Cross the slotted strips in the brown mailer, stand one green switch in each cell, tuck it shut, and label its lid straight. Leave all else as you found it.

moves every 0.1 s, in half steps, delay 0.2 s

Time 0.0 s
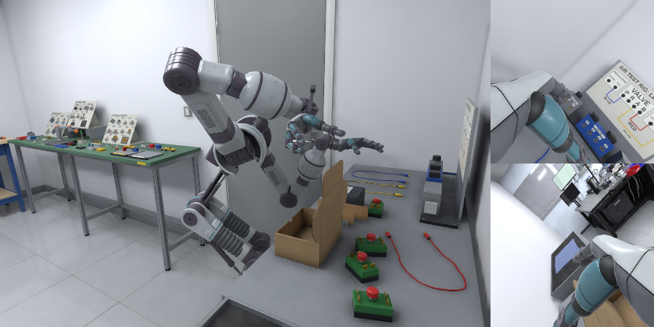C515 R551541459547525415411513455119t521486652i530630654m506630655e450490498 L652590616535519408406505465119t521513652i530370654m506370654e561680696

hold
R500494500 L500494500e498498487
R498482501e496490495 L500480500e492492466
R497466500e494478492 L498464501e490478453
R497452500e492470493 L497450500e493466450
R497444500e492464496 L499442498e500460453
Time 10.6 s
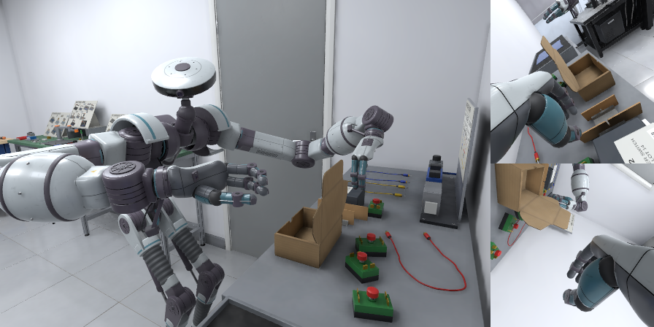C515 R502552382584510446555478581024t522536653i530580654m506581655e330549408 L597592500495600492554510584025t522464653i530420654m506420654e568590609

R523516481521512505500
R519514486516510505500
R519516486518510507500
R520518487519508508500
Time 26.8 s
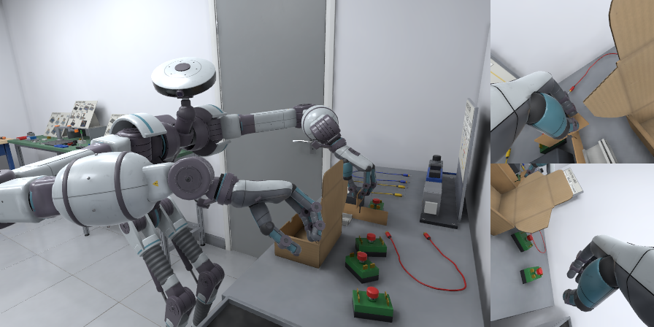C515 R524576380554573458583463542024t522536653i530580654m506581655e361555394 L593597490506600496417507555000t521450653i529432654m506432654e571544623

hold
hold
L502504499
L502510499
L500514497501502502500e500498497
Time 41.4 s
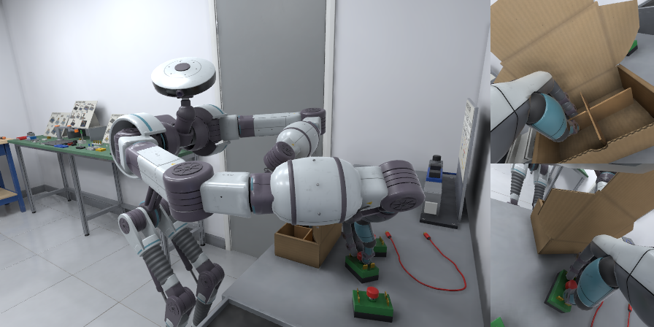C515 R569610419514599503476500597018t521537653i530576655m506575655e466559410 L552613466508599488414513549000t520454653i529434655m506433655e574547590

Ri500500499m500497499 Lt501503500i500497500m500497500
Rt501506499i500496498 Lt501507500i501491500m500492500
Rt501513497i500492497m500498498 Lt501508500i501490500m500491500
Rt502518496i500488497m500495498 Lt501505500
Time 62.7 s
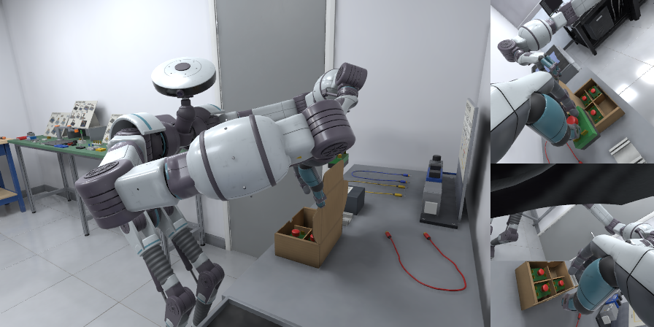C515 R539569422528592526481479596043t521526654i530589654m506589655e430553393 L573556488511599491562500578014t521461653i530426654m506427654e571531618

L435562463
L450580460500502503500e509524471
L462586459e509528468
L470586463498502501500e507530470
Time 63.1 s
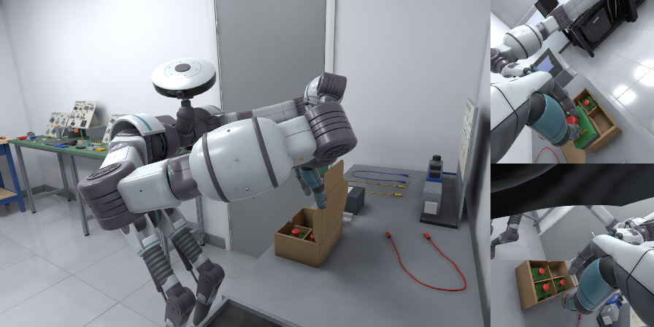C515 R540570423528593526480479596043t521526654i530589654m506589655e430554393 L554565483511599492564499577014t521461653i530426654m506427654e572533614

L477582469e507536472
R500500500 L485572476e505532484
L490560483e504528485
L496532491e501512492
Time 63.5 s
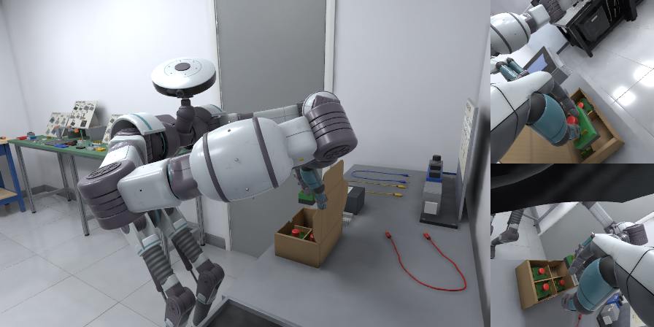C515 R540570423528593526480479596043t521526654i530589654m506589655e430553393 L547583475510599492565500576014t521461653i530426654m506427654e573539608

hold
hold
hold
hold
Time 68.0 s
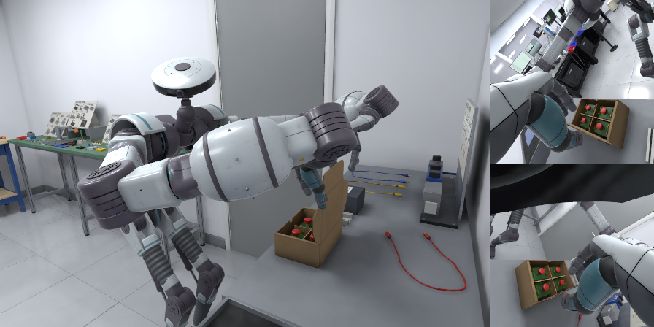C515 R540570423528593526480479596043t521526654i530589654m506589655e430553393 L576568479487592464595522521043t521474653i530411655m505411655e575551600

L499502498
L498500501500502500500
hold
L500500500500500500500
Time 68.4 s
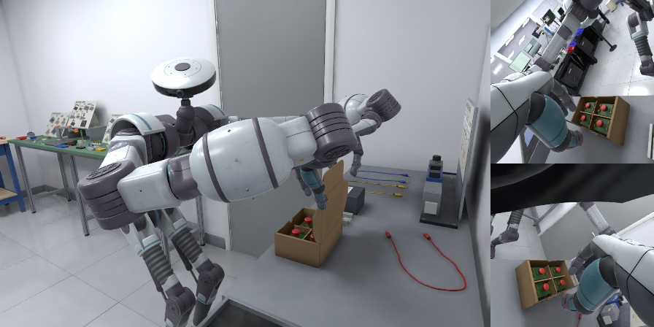C515 R540570423528593526480479596043t521526654i530589654m506589655e430553393 L576571476487593464595521521043t521474653i530411655m505411655e575552598

R502500499 L502500499
R504500499 L504500499 B498499500
R509500498 L508500497 B496499500
R510500497 L510500497e501492492 B494498500
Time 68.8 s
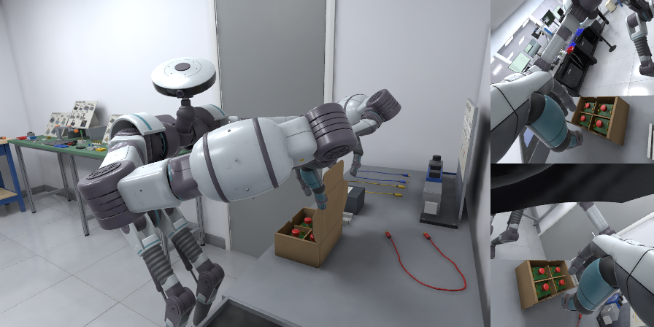C515 R540570423528593526480479596043t521526654i530589654m506589655e430553393 L576571477487593464596521520043t521474653i530411655m505411655e575553598

R512498496 L513498498 B493498500
R516498495 L516498495 B491497500
R522498496 L520500493 B490496500
R524500495e523490508 L525502494 B488496500
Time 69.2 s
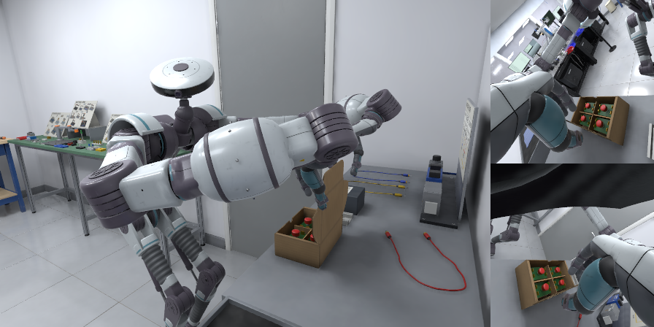C515 R540570423527593526480479596043t521526654i530589654m506589655e430553394 L576571477487593464596521520043t521474653i530411655m505411655e572552597

R526500491 L527502493 B487496500
R527500493 L527500493 B486495500
R529500496 L528500494 B486495500
R531500492 L530500493 B485495500
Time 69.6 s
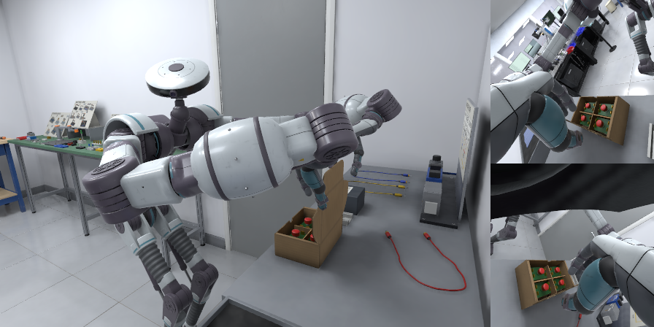C515 R540570422527592526480478596043t521526654i530589654m506589655e431552397 L576571476487592464596522520043t521474653i530411655m505411655e567551595

R531500492 L530500490e499488476 B485495500
R531502492 L531500492 B484495500
R530500493 L531498492 B485495500
R528500494 L528500491 B485495500
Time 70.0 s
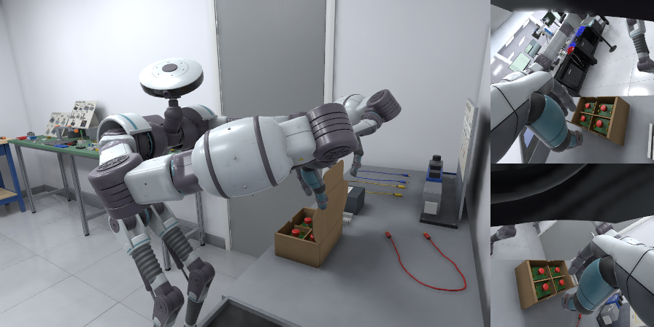C515 R540570423527592527480478596043t521526654i530589654m506589655e431552402 L576571476486592464596522520043t521474653i530411655m505411655e561551592

R530500493e526488515 L528500491 B486495500
R527502493 L527502493 B487495500
R525500494 L524500492 B488496500
R521500495 L522500493 B489497500
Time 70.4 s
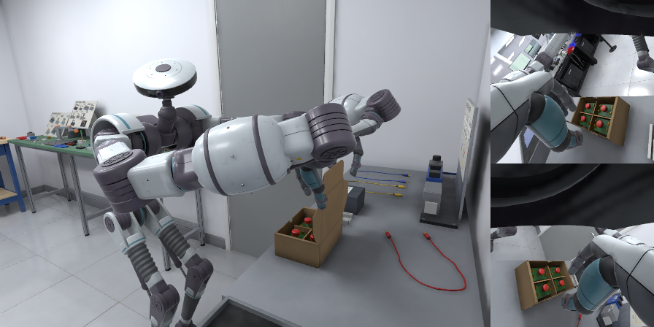C515 R540570423527592527480478596043t521526654i530589654m506589655e432550407 L576571477486592464596522520043t521474653i530411655m505411655e553549588

R519498496 L519500496 B491497500
R516498495 L516500498 B493497500
R513502498 L512502496 B494498500
R508502497 L509502496 B496499500
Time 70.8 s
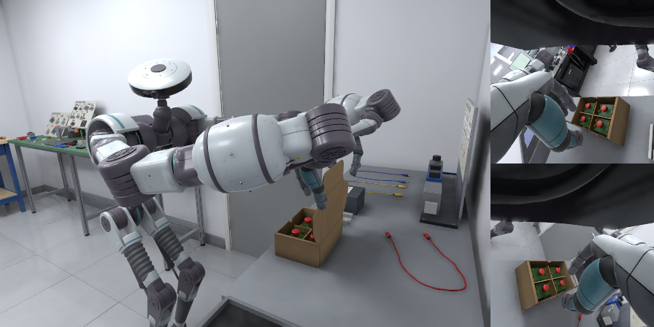C515 R540570423527592527480478596043t521526654i530589654m506589655e432549411 L575571477486592464596522520043t521474653i530411655m505411655e548548584

R504500499
hold
hold
hold
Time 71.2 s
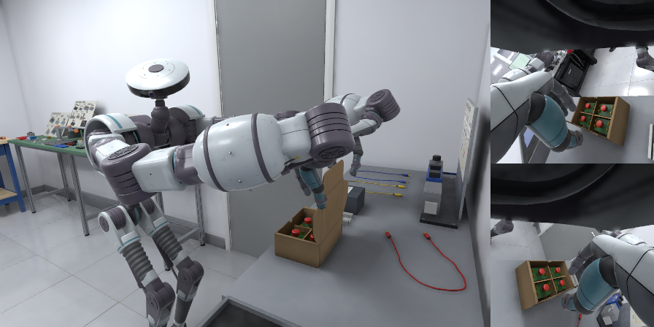C515 R540570423528592526480479596043t521526654i530589654m506589655e433548413 L575571477487593464596521520043t521474653i530411655m505411655e546548583

hold
hold
R500524500 L498524501
R503548500500502500500 L497546500
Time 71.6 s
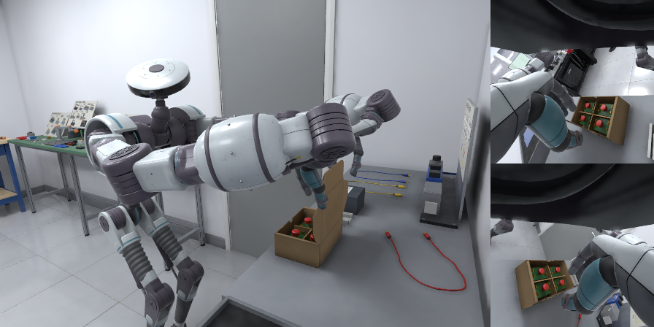C515 R540570423528593526480479596043t521526654i530589654m506589655e433548413 L576571477487593464596521520043t521474653i530411655m505411655e546548583

R502554503500510500500 L499552498499494498500
R501538504500520500500 L496540498499484498500
R494522509500534503500e438516466 L488524501500470500500e508518564
R489508516501546504500e423508463 L482508503502458503500e508510581
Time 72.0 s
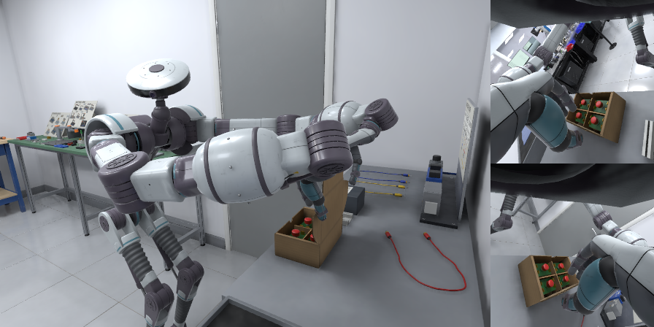C515 R541579423528593525485479597043t521526654i530589654m506589655e431553412 L575580476489593464595521523043t521474653i530411655m505411655e546553585

R487500520502554506500e414506462 L479500505505450506500e504504586
R488498521506558508500e415502466 L478500504506446508500e502502586
R491498522506558505500t501501499e420496470 L478500501503444508500e501494582
R495498524505556504500e427490475 L479500498503446508500m500499500
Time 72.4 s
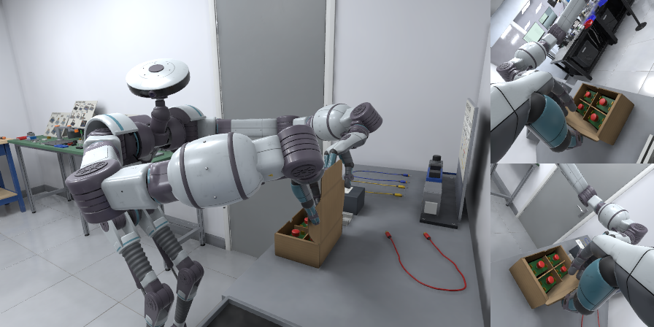C515 R539581426531594514520479596044t520525654i530589654m506589654e417555405 L572582476498594465582521553044t520475653i530411655m506411655e548555600

R496498528502552503500m499501500 L475498496502448506500t502498500
R498498531500548503500t503503499 L474498492501450504500t503498500
R502498533498542504500m499502500 L473500487501456502500
R505500534497538502500t504504500m500503501 L471500484504462499500t504497500
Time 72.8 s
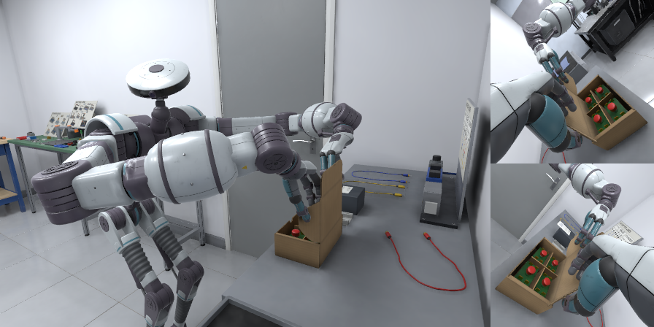C515 R538581430530595504556479580044t519524653i530589654m506588654e402553400 L568582476507595470555521581044t519475653i530411655m506411654e547552615

R511498532495528504500m500503501e498462501 L473500480506470498500e498460504
R513496530498518504500e511464504 L473498477504476499500t504497500m500499500e498456494
R508484521502508499500t503503500 L480494480504482499500e499464488
R498470507507502490500t501501500i500499500m500499500 L486486488500488500500
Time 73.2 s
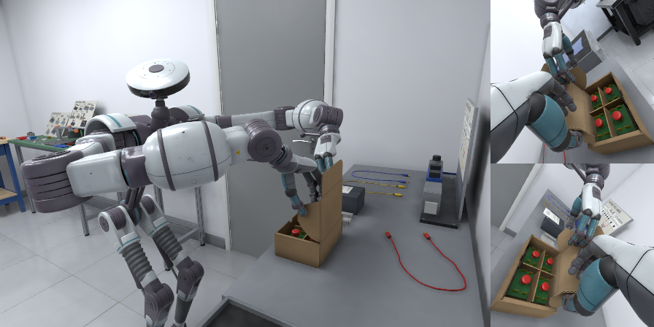C515 R539581436527596494574483565043t521526653i530589654m506589654e398546399 L563582473515596476533518593044t521475653i530411655m506410655e547546619

R483458490515500484500t499501500i500501500m500499500 L492468503486502501500t503497499
R468456481525504487500t499507499i500496500m500497499 L498454521472510503500t501498500i500502500m500502500
R463468473534520502500t500511498i500494499m500496499 L506458538479496518500t499498500i499501500m500501500
R465486466543536518500 L512472546492476536500t498494499i499504499m500502499
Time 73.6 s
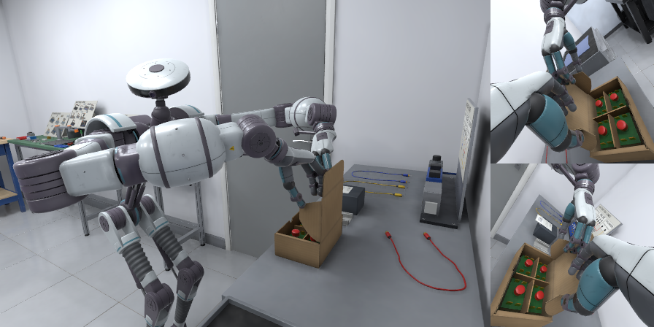C515 R538575437534594501574473561043t522526653i530589654m506589655e395546398 L561578471516595472529523593043t523474653i530411655m506410654e546542620

R477502452543542525500t500508499i500495499m500496499e465490496 L519486543500464547500t499492499i500505499m500502500e490488547
R490514440542540526500t499495502i500502501m500500501e483492498 L530500537504460549500t500492498i500505499m500502499
R504522432541538525500t499497501i500501500m500500501e494502499 L547512530506462548500t499501501i500499501m500502501
R514532432541538525500t499493501i500503501m500501501e506506501 L562524524506464545500t499504501
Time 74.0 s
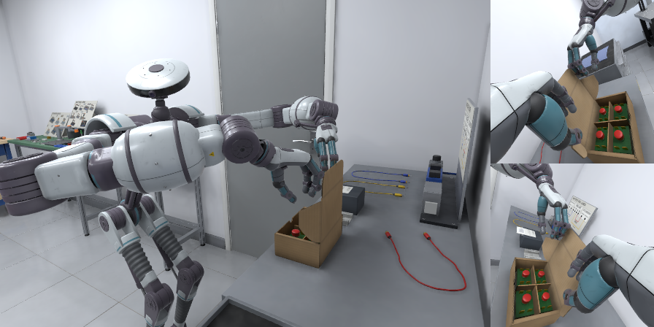C515 R531572430525594522590469531026t522537651i530582653m506585654e385547396 L563572480496594467503533594033t522468653i530416654m506412654e544544631

R529534449540538527500 L568526512508464544500
R536542471540540530500i500502501 L561534502508464544500
R536542495537542527500 L544538485509464546500
R530534513532544523500e512484503 L526538471510462547500
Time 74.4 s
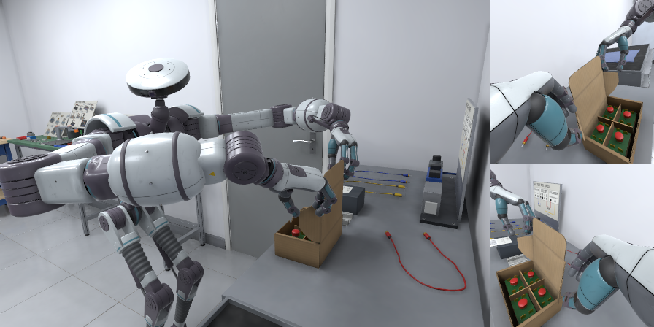C515 R535578418517588545599483496035t521530653i530586654m506586655e387547397 L574577484473591468468523592036t521470653i530414655m506414655e544544634

R515520526520546513500e493464500 L502532466508458541500
R505508536507542502500e476456498 L485524474504456529500e501488494
R506496545501526494500e488468501 L470510480500458513500e496452511
R513496548498508491500t501500501e504484502 L464504482497466502500
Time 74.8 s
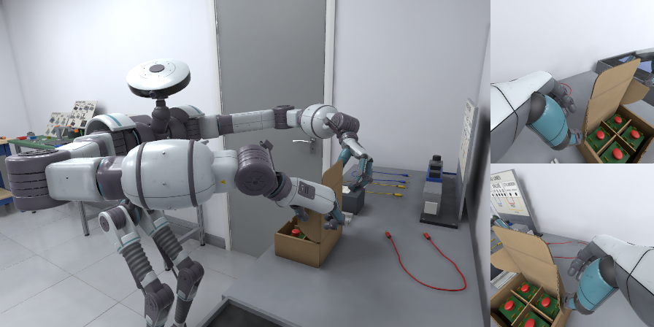C515 R540584420519579558594501467036t521530653i530586655m506586655e390544397 L579584479455582463441504581036t521470653i530414655m506414655e545545628

R525494544495486486500 L465494473495484496500t501500500
R529500539493468480500t502502501i500497500m500498500 L471502464494504495500
R529498533491460472500t502504500i500496500m500496500 L476500458489522488500
R529496529489460466500t502505499i500497499m500498499 L479496458482534483500t502498500i500503500m500503500
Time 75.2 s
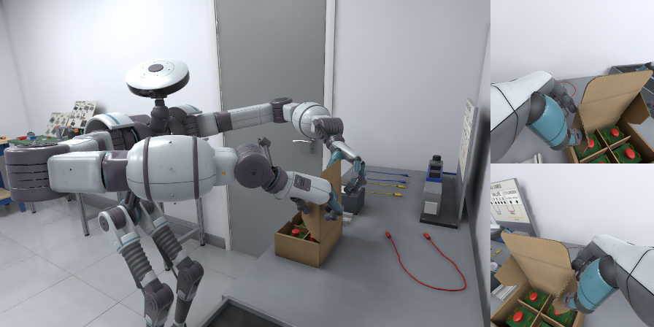C515 R544583431528578556593493463036t519530653i530586655m506586655e390541398 L572585474461578452424502565036t520470653i530414655m506414655e544536629

R525494524491468467500t502507498i500497499 L481492464477536479500m500501500
R520494517493476470500t502509498i500496499m500498499 L486492468473536477500t502494499i500505499m500502499
R515494514495484479500t502508499i500495500 L491492474473530477500t502493499m500501499
R509498506499490488500t501507499i500495499m500497500 L493494478477524482500t502491499i500505499m500503499e501562484
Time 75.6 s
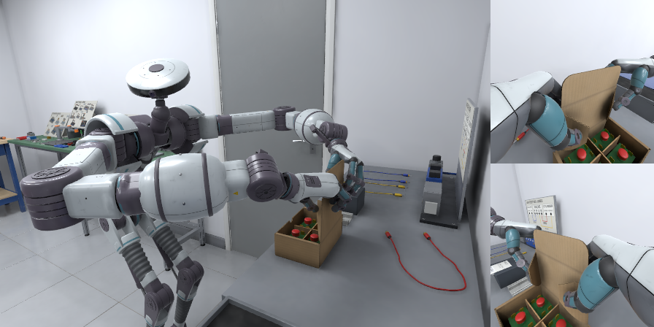C515 R550582436530576557595470489029t520533653i530582654m506583654e396555398 L567584465459577452443520580034t520470653i530416655m506415655e546546624

Rt501506499i500496499 L495494484484514489500i500504499e500540487
R497500500501502502500e499492498 L497496490491508494500t501493499i500504499m500503500e500524490
R486502491507518520500t500501500i500500501e482446493 Lt500493498i500505499m500503499e501512494
R471506477513536538500t500498501i500501501m500501500 L498498501501498502500t500495499i500503500m500502500
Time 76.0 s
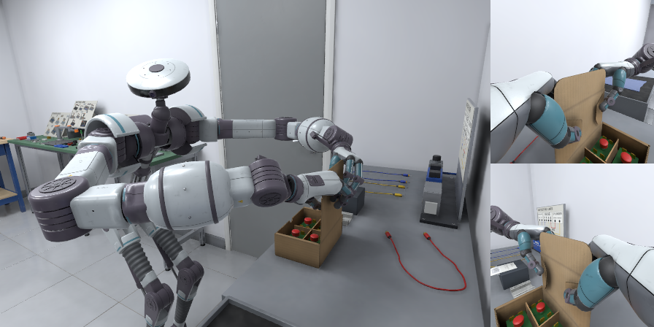C515 R551582437532575558593464496020t522539652i530578654m506580654e398562399 L567583461460575448459536583025t521464653i529420654m506418654e546559621

R461508464515546544500t499496500i500502500m500502500 L502504516515484514500t500499500i500501500m500499500
R461506457511548539500t499497501m500500501 L507506532528468524500t500503501i500499500
R463504450506534528500m500497501 L515508544531458529500i500498500m500497500
R468502447502516516500t500499501i500502501e473474497 L521510549530454527500t499503500i500499500
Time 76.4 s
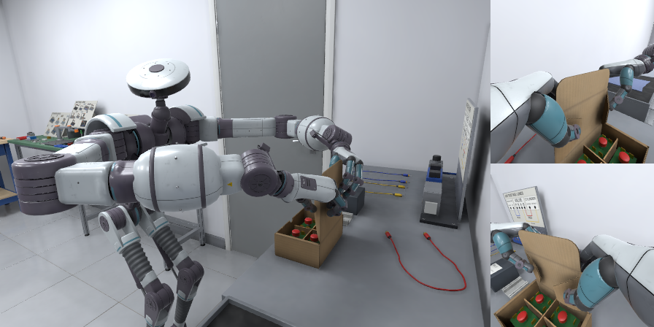C515 R545583432528577558594489468024t521536653i530580654m506581654e393547398 L567583463459576449451528582021t522462652i529421654m506419654e546556621

R479500451500504510500t500499500i500502501m500495500 L529508549524464519500t500502500i500499500m500497500
R490494460500498507500m500495500 L534502549518476511500t500501500m500500501e489458528
R511494474502494506500t501507499i500497499m500498499 L532496543m500503501e492482526
R528496484504492505500t500501500i500498500m500499500 L525484531i500499500e496494515
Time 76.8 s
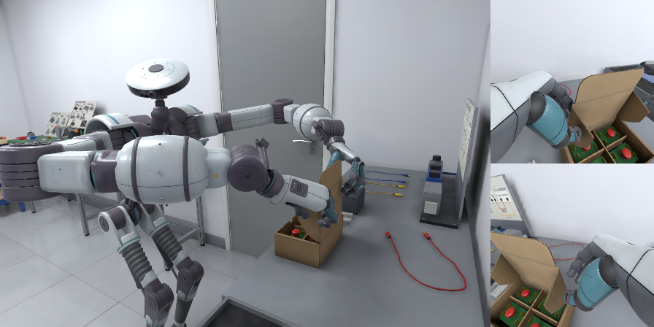C515 R539583421526578556591501458024t521535653i530582655m506577655e387540397 L572585473460578452426503567028t521466653i529418654m506416654e544538627

R540496487505490506500t500504500i500495500m500498500 L519470518502502499500m500505500e498492507
R546500485507490510500t500503500 L512458506503500498500t500497500i500501500m500500499
R551502482508486511500t500504500i500495500 L504442492505498496500t501491498i500506499m500501499
R553496481510484513500t500504500i500495500 L501424482506498495500t500499500i500502500m500502500
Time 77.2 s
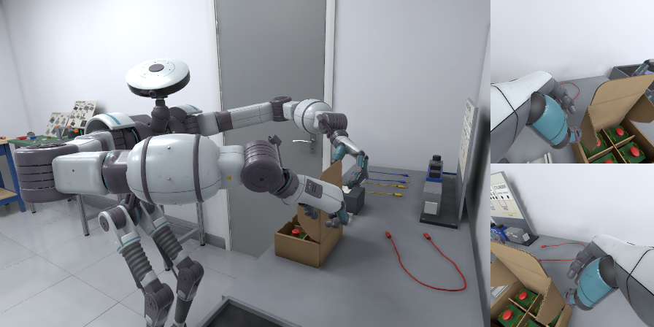C515 R545582417518578560593507464018t521538653i530579655m506574655e394541398 L577580479460579453424500565027t521466653i529417654m506421655e543535632

R551498482510484513500t500504499i500496499m500498499 L498418477508498491500t500498501i500503501e496444468
R548494487508486511500t500499500i500499500m500501500 L494420472508496491500t500499500i500501500m500501500e494438462
R530496493505492506500t499500500i500499500m499500500 L487426470508496491500t500502500i501500500e492444466
R509498498t500505499i500496499m500499500 L485440469508498491500t499500500i500501500e493452463
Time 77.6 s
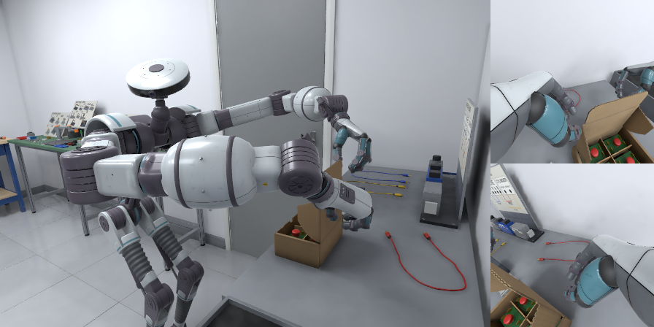C515 R555582414504574568595518476009t522543653i530573654m506572654e414545404 L577565475465583457423501564020t522462653i529421655m506422654e543527628

R499498498t501512497i500492498m500496499 L481454472508496491500t500495499i500504499m500502500
Rt500500501i500501500m500501500 L476468471510496490500t500501500i500500501m500500501
L472478466513496488500t501500500i500501500
L467486459516494485500t500496499i500503499m500501499
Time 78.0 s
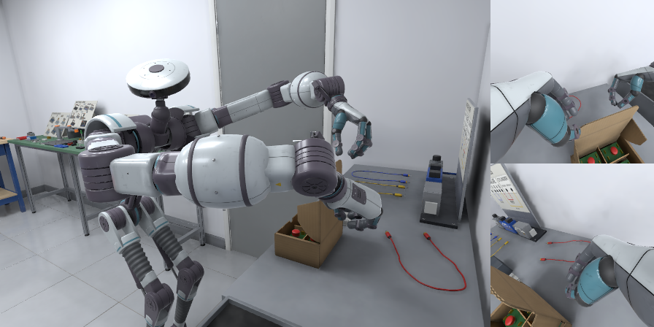C515 R557581413501573569596520478000t522549651i530568653m506571654e422546407 L574553469471587461421501562016t521460652i530424654m506423654e541516620

L461488454518490481500t500501501i500501500m500501500e480436435
L457486449520490480500t500497499i500503499m500502499e472428426
L461488451518492481500t500503501i500498501m500499501
L470498460516494485500
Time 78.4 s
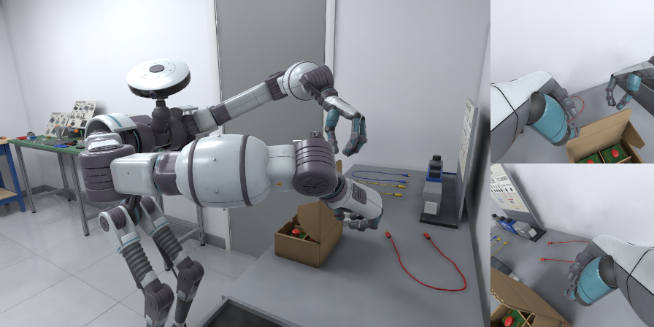C515 R558581414501573569596520478009t521543653i530573654m505574654e422546407 L568551462481593469419503558014t522458652i530425654m506423654e538505609

L481512472510496490500
L488518481i500499500
L496514491
L498504497500500500500
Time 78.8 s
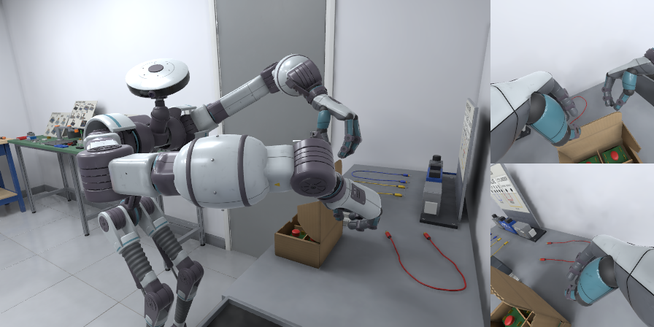C515 R557581413501573569596520478010t521543654i530573654m505574654e422546407 L562551453493598480417505555018t522461653i530424655m506423655e534496596

hold
hold
hold
hold
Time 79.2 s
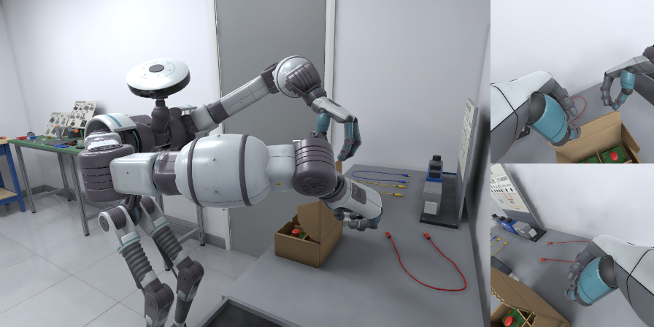C515 R557581413501573568596520478010t521543654i530573654m505574654e422545407 L561552453493598480416505555018t522461653i530423655m506423655e534497595

L500518503499500498500
L495536504496500495500e503506508
L495544504495500494500e504508509
L495538504496502495500e506510508
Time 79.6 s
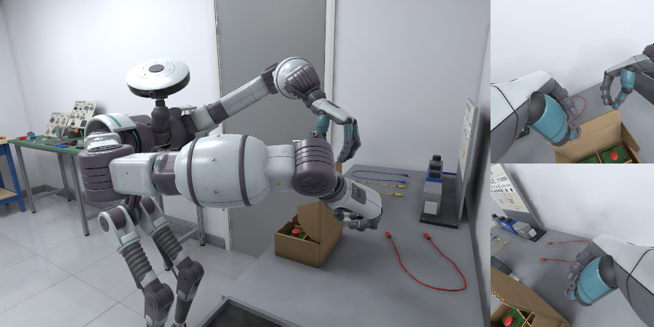C515 R557581413501573569596520478010t521543654i530573654m505574654e422545407 L561553453493598479417506555018t522461653i530423655m506423655e534497595

L497534502
L500530503t500498500i500501500m500502500
L500520500t500495500i500505500m500506500
hold
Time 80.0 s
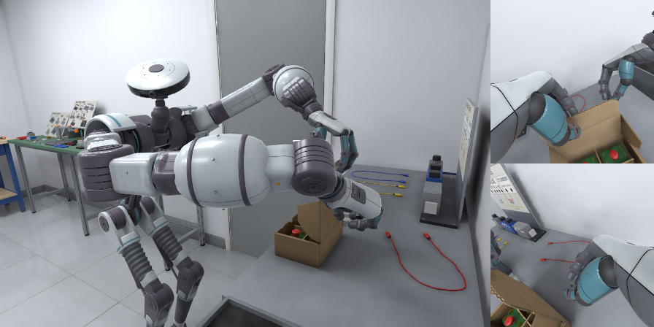C515 R557581413501573568596519478010t521543654i530573654m505574654e422545407 L560561453497597477417510555018t522461653i530423655m506423655e535499596

Lt500496500i500505500m500506500
Lt500496500i500505500m500506500
Lt500496500i500505500m500506500
Lt499496500i500505500m500506499
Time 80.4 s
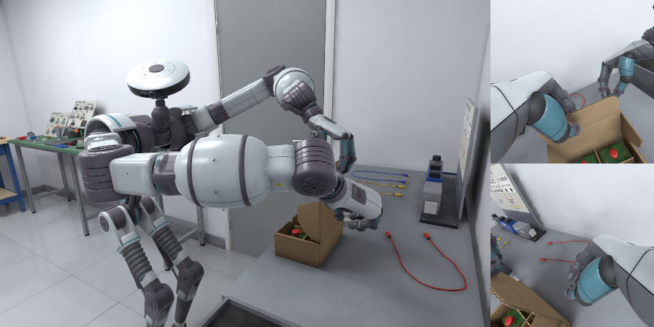C515 R557581413501573568596520478010t521543654i530573654m505574654e422545407 L560564453496597477417510555007t522456653i530428655m506429655e536500596

Lt499496500i500505500m500502499
Lt500495499i500503499m500502499
Lt502485494i500509496m500506497
Lt503475489i499515492m501509495
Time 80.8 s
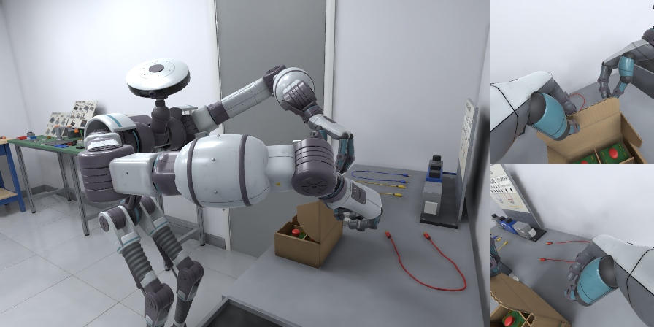C515 R558581413501573568596520478010t521543654i530573654m505574654e422545407 L560563453496597477417510555000t521454654i530433655m506433655e536500596

Lt503474489i499517492m501510495
L498500501498498497500t503474489m501510495
L492500509488498481500
L484504515481500467500i499517493
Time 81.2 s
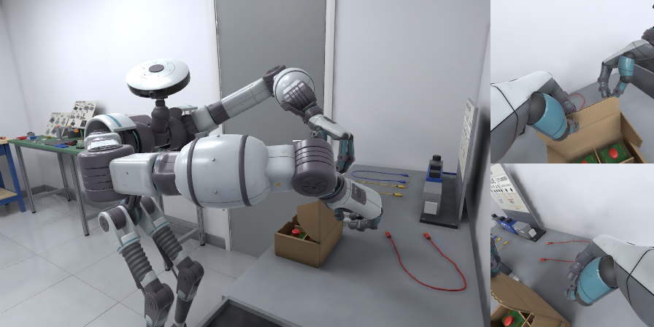C515 R558581413501573569596520478010t521543654i530573654m505574654e422546407 L560564453496597477417510555000t522451652i529434654m506434654e536500596

L479508515474500462500e506510535
L479512515472500459500
L480516513472500459500
L484518512472500459500e525560517
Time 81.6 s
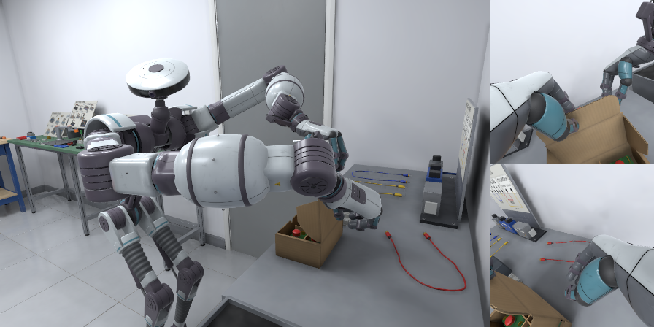C515 R557581413501573569596519478010t521543654i530573654m505574654e422545407 L558564455519591463423537551000t522451652i528433654m506434654e536501602

L487522510473500460500e524564505
L489528508473500460500t503476490i501520491e524570495
L494532505472500459500e524576489
L498538501472500459500t503476490i500519492e522576479
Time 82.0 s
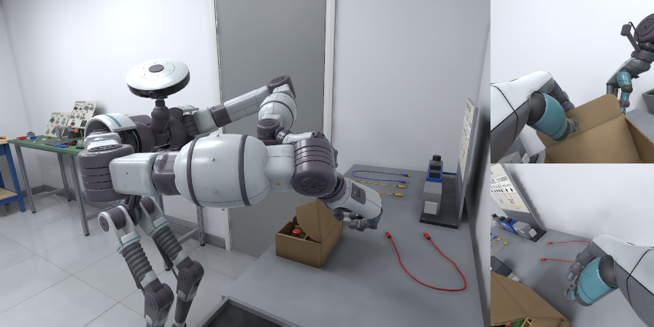C515 R557581413501573568596519478010t521543654i530573654m505574654e422546407 L555565457544572446439568540000t522450652i528432655m506434654e541512605

L503544498472500459500e518576467
L506548495473500457500
L509552496475498459500
L509554496473498460500e509578451
